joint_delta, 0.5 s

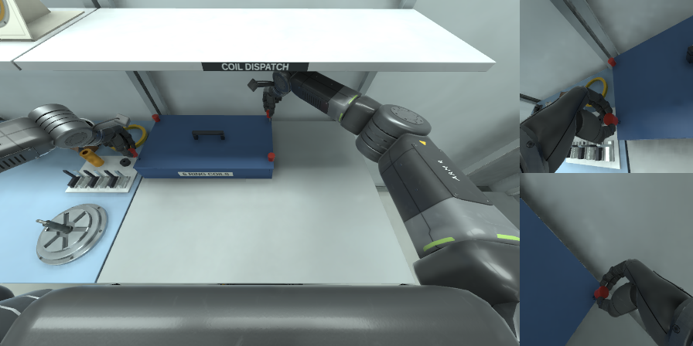R joints 82 11 -80 53 59 -57 31, 683 -37 123, 0 0 -100, 97 26 0, 19, tips 16 30 124, 24 64 125, 7 64 125, -10 42 56, -22 42 51. L joints 111 79 -121 109 56 -56 63, 470 443 124, 0 0 -100, -94 -35 0, 19, tips 15 -30 124, 23 -64 125, 6 -63 125, -10 -42 56, -22 -42 51. Torso joints 296. Base. Head 0 54. Camera 84 3 574, 55 0 -84, 0 -100 0

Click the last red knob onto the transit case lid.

R500498500498499501499485t502508498i499495499m500497499r500500500l501499501 L498501500494500505495485t501492498i499505498m500504499r500500500l501501501 E500500
